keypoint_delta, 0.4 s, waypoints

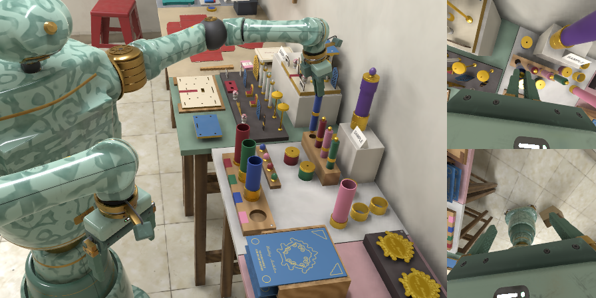R -156 657 528, 0 100 0, -62 0 -78, 110. L 324 705 1213, 27 96 9, 31 0 -95, 11. Base. Camera 941, 2 61 79, 100 -4 0

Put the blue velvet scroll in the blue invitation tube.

R500500500499500500499500500 L401442391495500494511500475 B500500500
